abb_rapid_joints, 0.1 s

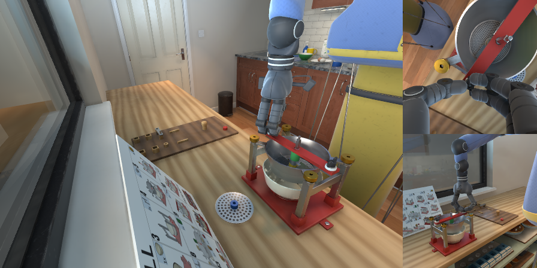R joints 95 27 -111 120 -72 -5 158, 598 -58 172, -1 0 -100, 92 39 -1, 5, tips 0 -16 158, 15 9 160, -15 13 161. Torso joints 909. Base. Camera 1030 261 455, -44 -75 -49, -84 54 -6
MoveAbsJ [95.2,27.2,-110.5,120.2,-72.0,-4.9,158.5], vmax, fine, tool0;
g_MoveTo 4.6;
Set_thumb [0.0,-16.1,157.6];
Set_index [15.2,8.7,159.6];
Set_middle [-15.2,13.4,160.8];
Set_torso [909.0];
Set_base [0.0,0.0,0.0];

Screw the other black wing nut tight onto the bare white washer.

MoveAbsJ [95.5,27.4,-110.1,120.7,-72.4,-4.5,159.9], vmax, fine, tool0;
g_MoveTo 6.6;
Set_thumb [0.0,-17.6,157.6];
Set_index [15.2,10.2,159.6];
Set_middle [-15.2,15.0,160.9];
